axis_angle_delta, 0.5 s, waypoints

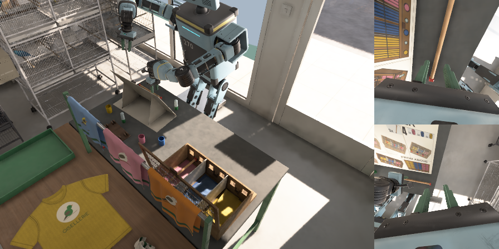R 436 -278 331, 20 0 -98, 56 -82 11, 34. L 353 -117 49, 2 -8 -100, -99 -17 0, 35. Base. Camera 1138 1187 1242, -45 -54 -72, -77 64 0

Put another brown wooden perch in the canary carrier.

right position: 0.0 0.0 0.0
left position: 0.1 0.0 -3.2; rotation: 0.49 -0.75 0.45 0.1; gripper: 3.2
base: 0.0 0.0 0.0
